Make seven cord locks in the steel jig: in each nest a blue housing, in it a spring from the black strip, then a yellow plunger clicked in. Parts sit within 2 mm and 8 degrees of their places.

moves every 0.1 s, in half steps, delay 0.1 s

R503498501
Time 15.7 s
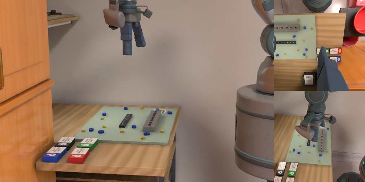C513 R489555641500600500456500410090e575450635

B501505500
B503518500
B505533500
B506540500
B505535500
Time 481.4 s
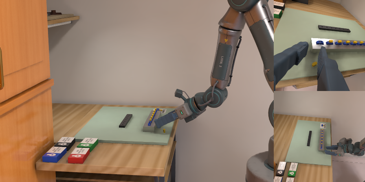C513 R516626677422550538544500590028e588505629

R501502496500466500500
R500504494500458500500
R499506492500450500500
R499506492500446500500
R501506491500450500500
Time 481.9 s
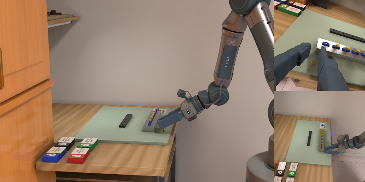C513 R515628676413550505506500600022e592509640

R503504490500458500500
R503502490500470500500
R502500495500482500500
R501500496500492500500
hold
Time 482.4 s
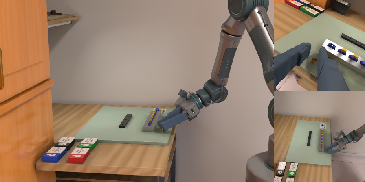C513 R516629675415550484482500598022e592512646

hold
hold
R501504497500498500495
R501510497
R501510497
R501506497
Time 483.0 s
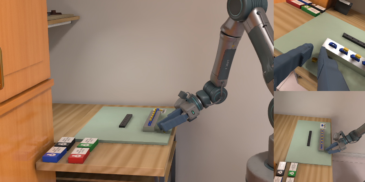C513 R516631675415550483481501598017e591514648

R501502497
R499500498
hold
R501498497500500500492
hold
hold
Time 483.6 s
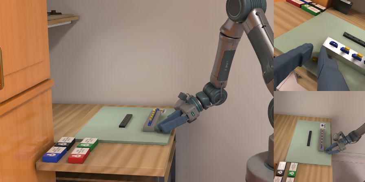C513 R516632675415550483481501598016e591514648

hold
R499496498
R499492498
R501488497
R501482497
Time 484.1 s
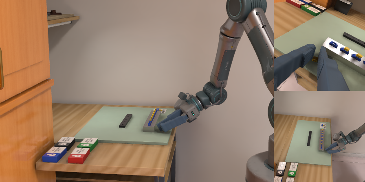C513 R516631675415550483481501598012e591514648

R501478497
R501478497
R501484497
hold
hold
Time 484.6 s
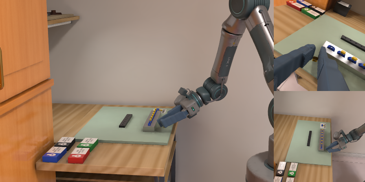C513 R516627675415550483481501598012e593511645

hold
R489486506502510506500
R476474515506520511500
R459472523508528516500
R453476530509534518500
R458486530508534516500
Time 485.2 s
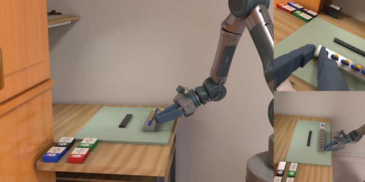C513 R511623678411544495493497600012e591511643

R468494522509530514500
R480500516508520510500
R490504508505512507500
R495500504
hold
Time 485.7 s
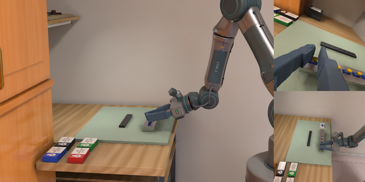C513 R503623684408534518516491598012e585513642

hold
hold
R501500497
R501504496
R502502495501500502500
R504500494
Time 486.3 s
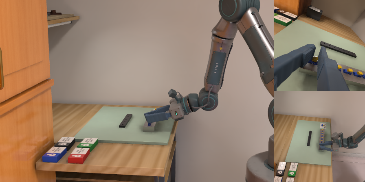C513 R503623684408533519517491598012e584514643

hold
R500498494
R500500494
R499500496497500499500
R499504498492498490500
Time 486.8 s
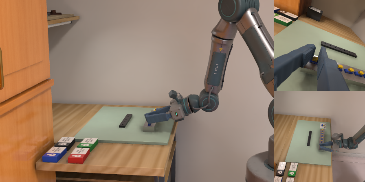C513 R503624683408533519517492598012e584514643

R498506501486498479500
R496506501483498476500
R498506501483500476500
R500506500490500484500
hold
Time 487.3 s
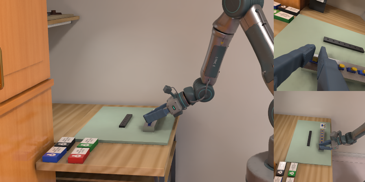C513 R502625684414550512515501599012e586510639

hold
hold
hold
hold
hold
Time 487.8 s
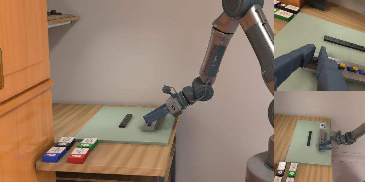C513 R502626684415551512515501599012e586510638

R501500497500500500505
hold
hold
hold
R501498497
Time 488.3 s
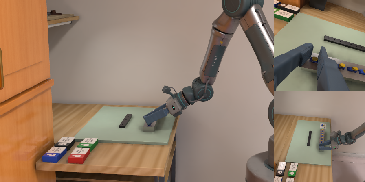C513 R502626684415551512515501599017e586510639

R502498499
R501494502
R500486500
R502476495
R511476483
R518482472
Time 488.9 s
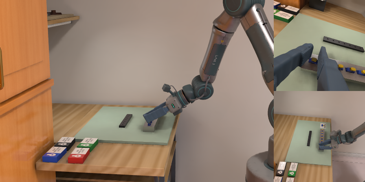C513 R502624684415551512515501599017e587509637

R513492478
R505502490
R501508497500498500500
R501508497
R501504497
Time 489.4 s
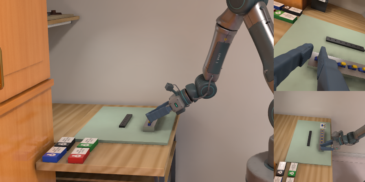C513 R505623680415551512514501599017e589507635

R501502497
hold
hold
hold
R501496497
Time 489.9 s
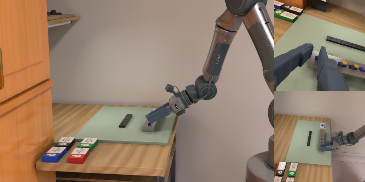C513 R505624680415551511514501599017e588508636

R501492497
R501486497
R502480499502500499513
R512470498
R526460495
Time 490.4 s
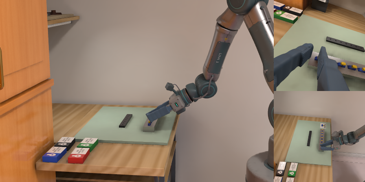C513 R505622680415551511514501599017e589507634

R535454492
R535452492
R528462494
R518476496
hold
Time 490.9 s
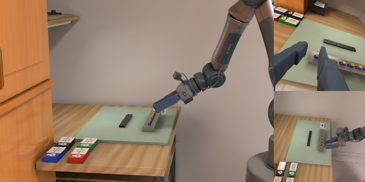C513 R513611679415551512514500599030e598501626

hold
R501498497
hold
hold
hold
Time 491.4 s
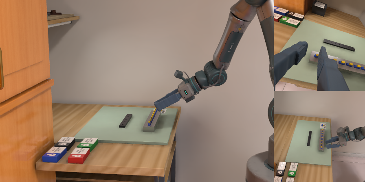C513 R513610679415551512514501599030e599500625

hold
hold
hold
hold
hold
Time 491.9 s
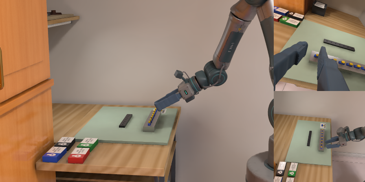C513 R513610679415551512514501599030e599500625

done
